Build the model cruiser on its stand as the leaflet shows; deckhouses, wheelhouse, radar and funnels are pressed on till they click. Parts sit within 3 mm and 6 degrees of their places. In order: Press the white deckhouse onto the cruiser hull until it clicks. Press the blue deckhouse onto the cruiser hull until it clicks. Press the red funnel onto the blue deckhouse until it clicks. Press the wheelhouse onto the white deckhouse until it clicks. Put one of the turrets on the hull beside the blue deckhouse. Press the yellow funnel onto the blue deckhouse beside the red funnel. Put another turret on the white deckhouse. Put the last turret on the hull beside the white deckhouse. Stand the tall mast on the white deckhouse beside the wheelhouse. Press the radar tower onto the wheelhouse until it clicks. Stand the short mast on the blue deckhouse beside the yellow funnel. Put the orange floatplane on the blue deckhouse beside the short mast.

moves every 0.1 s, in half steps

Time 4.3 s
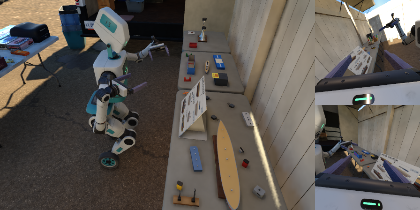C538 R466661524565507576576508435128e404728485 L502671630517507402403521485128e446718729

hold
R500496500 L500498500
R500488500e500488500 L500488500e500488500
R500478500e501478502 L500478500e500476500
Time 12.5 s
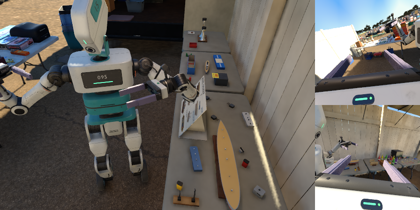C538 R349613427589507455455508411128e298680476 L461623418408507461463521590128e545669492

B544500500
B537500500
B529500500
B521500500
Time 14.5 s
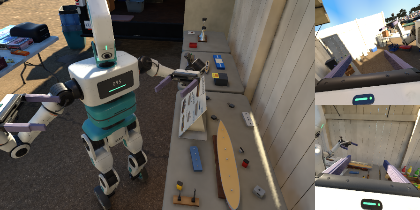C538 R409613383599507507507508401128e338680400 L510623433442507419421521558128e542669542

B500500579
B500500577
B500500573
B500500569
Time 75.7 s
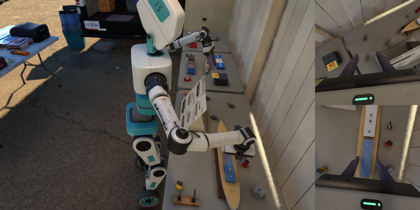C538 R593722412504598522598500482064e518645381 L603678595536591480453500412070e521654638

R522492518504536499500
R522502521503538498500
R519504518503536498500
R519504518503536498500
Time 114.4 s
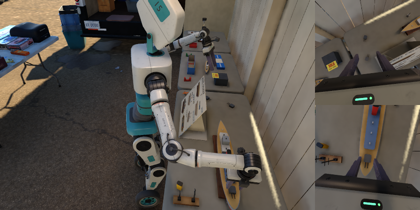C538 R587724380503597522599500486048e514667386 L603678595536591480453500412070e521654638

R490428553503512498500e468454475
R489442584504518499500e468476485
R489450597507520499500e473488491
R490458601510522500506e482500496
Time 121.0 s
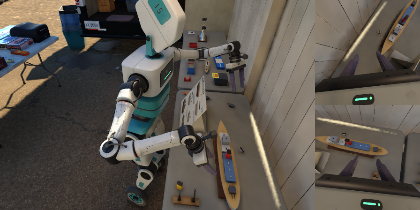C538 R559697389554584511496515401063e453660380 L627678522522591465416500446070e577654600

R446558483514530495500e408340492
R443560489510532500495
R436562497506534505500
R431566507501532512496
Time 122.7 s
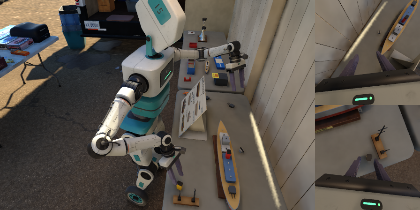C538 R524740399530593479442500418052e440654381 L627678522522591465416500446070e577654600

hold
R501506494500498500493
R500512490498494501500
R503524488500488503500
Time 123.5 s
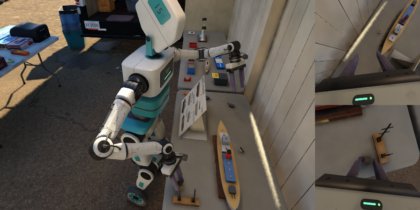C538 R526749396530594482450499413045e440659382 L627678522522591465416500446070e577654600

R506516498
hold
R500502500
R500500500500500500464
hold
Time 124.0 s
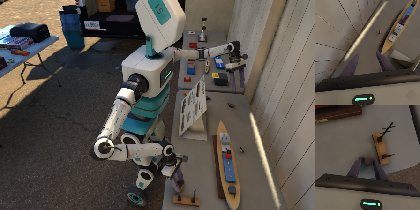C538 R527751396530593482450499413045e441661383 L627678522522591465416500446070e577654600

hold
hold
hold
hold
hold
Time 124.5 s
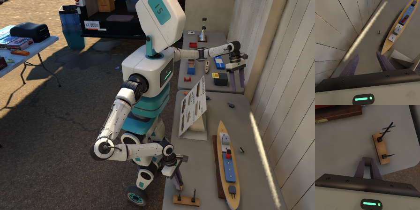C538 R527751396530593482450499413018e441661383 L627678522522591465416500446070e577654600

hold
R500486500
R501470502
R511450512500506500500
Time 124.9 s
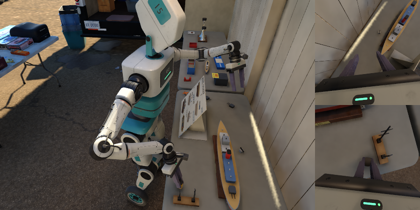C538 R527746396530593481450499414018e441659382 L627678522522591465416500446070e577654600

R524438527500512500500
R536444540500522500500
R545458549500532500500
R549468554500536500500
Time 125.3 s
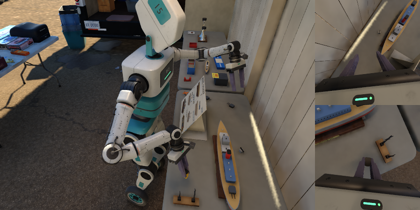C538 R536735405527593476434500425018e449672386 L627678522522591465416500446070e577654600

R548474557500536500500e602584540
R550478555500536500500e614552531
R553478550500536500500e620530529
R560478543500536500500e619514528
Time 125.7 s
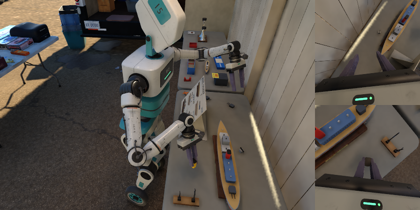C538 R546730416520593471418500443018e473686393 L627678522522591465416500446070e577654600

R563476536500534500500e616496527
R568476525500534500500e609480525
R571476516500534500500e600464519
R573474506502536499500e592454518
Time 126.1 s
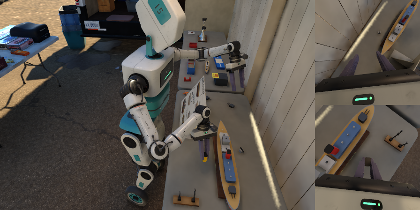C538 R563724422510593465405499470018e498682399 L627678522522591465416500446070e577654600

R574476496502536499500e581454520
R573478489502534499500e571452520
R572480483502534499500e567446521
R574484479500534497500e564442523
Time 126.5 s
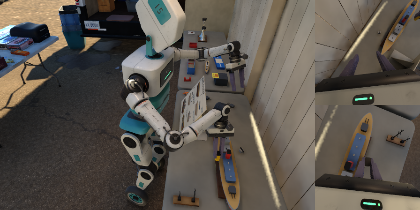C538 R579720419499594465400498497018e514671403 L627678522522591465416500446070e577654600

R574490479499532498500e561442530
R566500482499524498500e552448531
R556512485500516497500e537468530
R535520490500508497500e521488522
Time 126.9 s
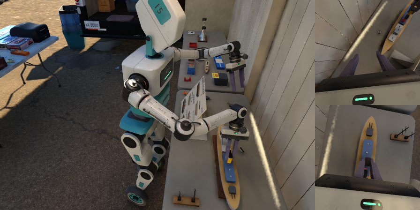C538 R592720415494593465401499515018e526660411 L627678522522591465416500446070e577654600

R512522496
R502516499
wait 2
R498500501
hold
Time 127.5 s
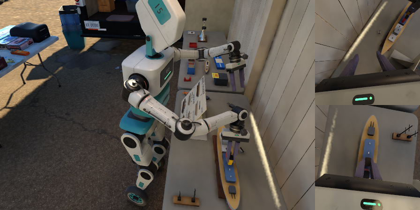C538 R593723415494593465401499515018e527660412 L627678522522591465416500446070e577654600

hold
R500502503500498500500
R498504504
R497506502
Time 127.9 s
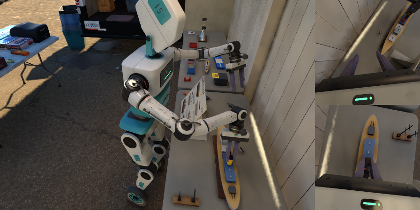C538 R593723416495593465401499514018e526661412 L627678522522591465416500446070e577654600

R498506501
R500506500
R500508500
R500510500
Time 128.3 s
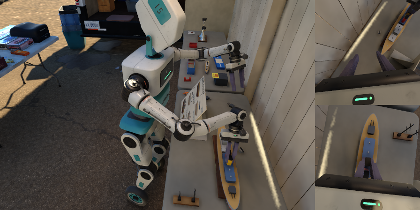C538 R592724416495593465401500514018e526661412 L627678522522591465416500446070e577654600

R498512501
R498512501
R498514501
R498520501
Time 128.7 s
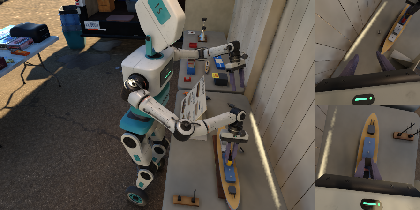C538 R592725416495593464401500514018e526662412 L626678522522591465416500446070e577654600

R498524501
R498528501
R498532501
R498538501
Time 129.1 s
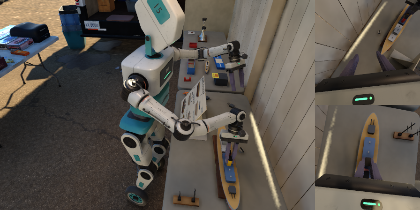C538 R592726416495593464401500514018e526662412 L626678522522591465416500446070e577654600

R498542501
R498548501
R498552501
R503506498501500502500
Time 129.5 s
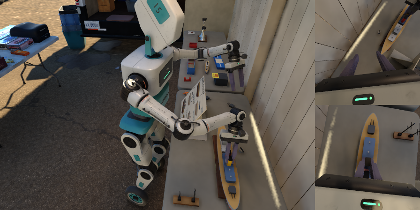C538 R593726416495593463401501514019e527662413 L626678522522591465416500446070e577654600

hold
hold
hold
L502502499
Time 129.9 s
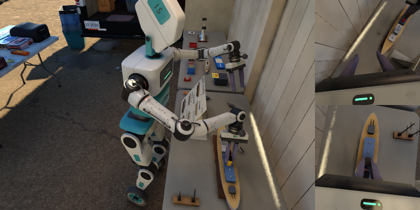C538 R593726416495593464401500514018e526662412 L626678522522591465416500446070e577654600

hold
R504504499
R504500499
R504498499
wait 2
R500500500500500500500
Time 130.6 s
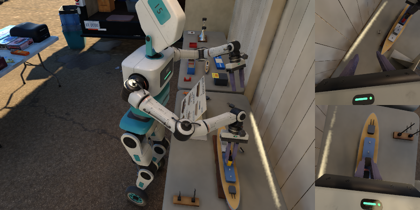C538 R592726416495593464401500514018e526662412 L627678522522591465416500446070e577654600

hold
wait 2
R500500500500500500518
hold
hold
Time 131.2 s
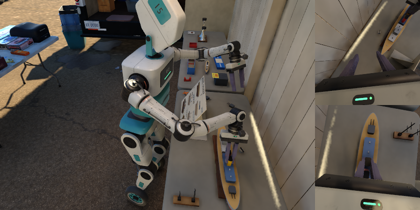C538 R592726416495593464401500514018e526662412 L627678522522591465416500446070e577654600

hold
hold
hold
R501496502 L504504502
R504482505 L513512508
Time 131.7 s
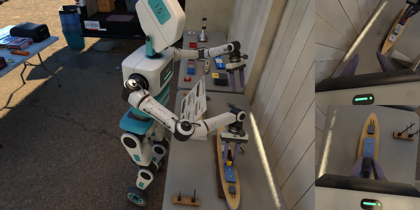C538 R593725416495593464401500514036e526662412 L627679522522591465416500446070e577654600

R505462511 L526526518
R503436518500498500500e511460495 L543544533500498500500
R495430511500492500500e505446479 L556558543
R485450479500480500500e482454454 L562566552500498500500
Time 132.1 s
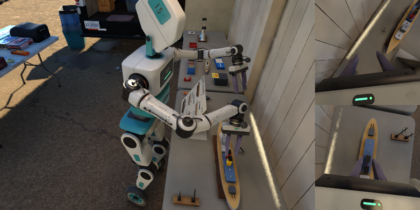C538 R593713419497593464401501512036e528654410 L636688529522591465416499446070e575656603

R476476456498468501500e462474441 L560570556499496498497
R476488453498464501500 L553570560499494498500
R480494458498464501504 L547572565
R482496458498464501500 L537574569502496499500
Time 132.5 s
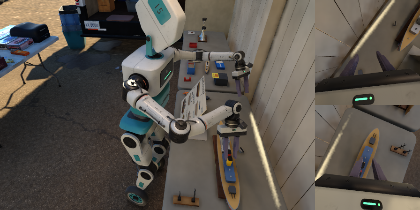C538 R588709409506593463401501486036e519650398 L648703542523591465418499443067e572660606

R481498457500464500509 L525574573502496499500
R480498458500464500500 L511572576500496497500
R478498459498464501515 L496568580499496498497
R481500460498464501500 L482566582500496500500
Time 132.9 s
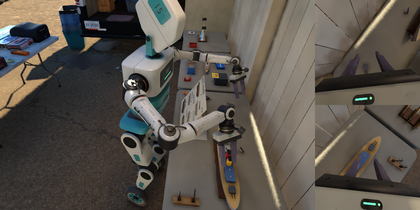C538 R584709400516592465409500459051e507649388 L650719559524591466419500441064e566662612

R481500460500464500506 L474566580500496500500
R481500460499464498500 L473568576500496500500
R481500460499464498505 L476570566500496500500
R482500461499464498500 L485568548
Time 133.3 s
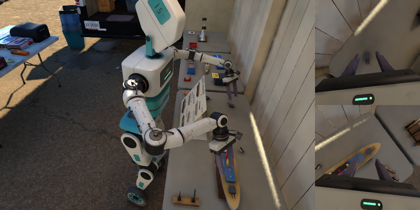C538 R579709391526592470424500435062e493648381 L645734575525591466421499439064e557662620

R482500461499464498506 L493556527
R481502460500464500500 L499540506
R479504461500464500500 L503524498
R479504461499464498500
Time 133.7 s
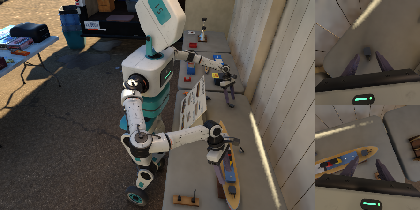C538 R575709382534591478445501417068e480646377 L644744578525591466421499439064e557665619

R480502462499464498500 L502502499
R480502462499464498500
R480506462499468498500
R480508462499472498500
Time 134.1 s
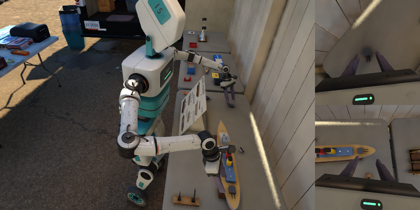C538 R571710374540591487468500405068e469645375 L645744578525591467421499439064e557666619

R481510467500478500500
R485512476500488500500
R492512486500496500500
R498508494
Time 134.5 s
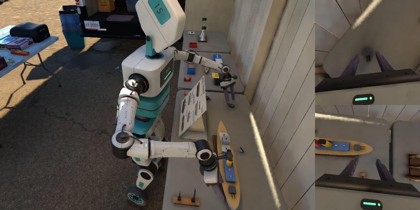C538 R568712369542591492479501402068e465644375 L645744578525591467421499438064e557666619

hold
hold
hold
hold
L504510495500500500492
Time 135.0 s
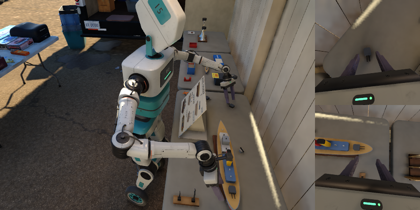C538 R568713368541591491479500402068e465645375 L645744578525591467421500438064e557666619

L509520491
L511530487500500497500
L512536486
L509532489
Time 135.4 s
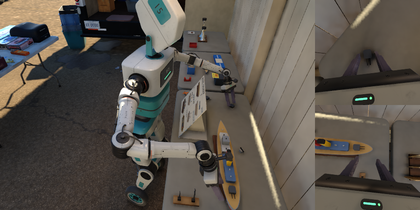C538 R568713368541591491479500402068e465645375 L647751575526591467421500439056e559669615

L507520493
L502508496
hold
L500500500
L500502500500500500472
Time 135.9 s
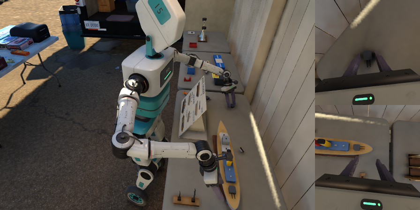C538 R568713368541591491479500402068e465645375 L648753574527590467421501438056e559671613

hold
L500500500
hold
hold
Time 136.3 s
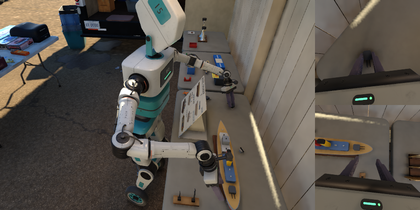C538 R568713368541591491479500402068e465645375 L648753574527590467421501438031e559671613

L500500500500500500494
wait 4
L500498500
hold
hold
hold
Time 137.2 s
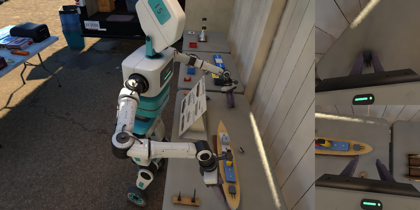C538 R568713368541591491479500402068e465645375 L648753575527590467421501438031e559671613

L500490500
L500474500
L500450500
L500432500
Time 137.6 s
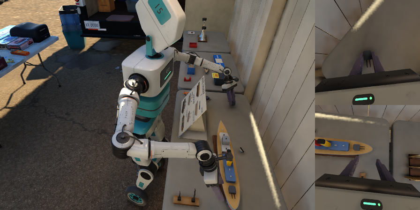C538 R568713368541591491479500402068e465645375 L648745574527590467421501438031e559668616

L500420500
L500418500
L499428498
L499444498
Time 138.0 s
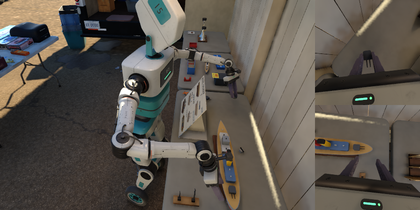C538 R568713368541591491479500402068e465645375 L647728574527591467421501438031e558661620

L500462500
L500478500
L500490500
L500496500
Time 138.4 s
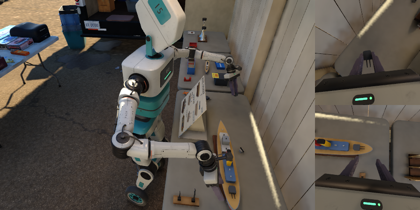C538 R568713368541591491479500402068e465645375 L647724574527590467421500438031e558659621

hold
hold
L499502496
L497506475500504500500
L492510434500510500500
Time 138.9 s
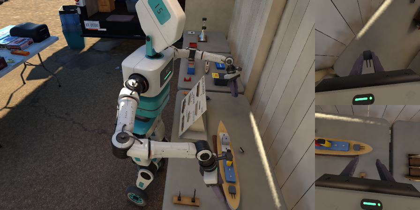C538 R568713368541591491479500402068e465645375 L647725570526590466420501440031e559660620

L484514388500516500500e527516469
R499500498 L471514351500522500500e539516455
L458504318500530500500e549516438
L441494291500538500500e558514419
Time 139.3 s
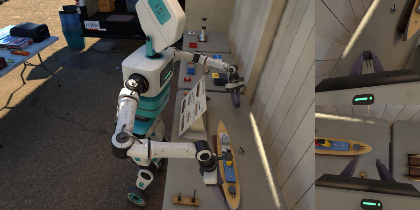C538 R568713368541591491479500402068e465645375 L641727541520591463411500454031e567663610

L424482281500542500500e561502407
L407474289498544501500e558492399
L396468308498546501500e551484399
L391468335497544500500e543476405
